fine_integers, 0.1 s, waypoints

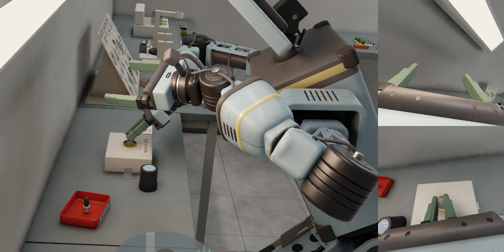R 526 -54 84, 67 20 -71, 28 -96 0, 14. L 499 288 355, 94 -31 -13, -24 -90 36, 110. Camera 335 1323 698, 2 -92 -38, -99 -6 9
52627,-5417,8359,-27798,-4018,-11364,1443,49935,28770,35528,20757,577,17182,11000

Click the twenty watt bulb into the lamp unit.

52574,-5426,6395,-28126,-4095,-10790,47,50137,28793,35447,20771,583,17164,11000
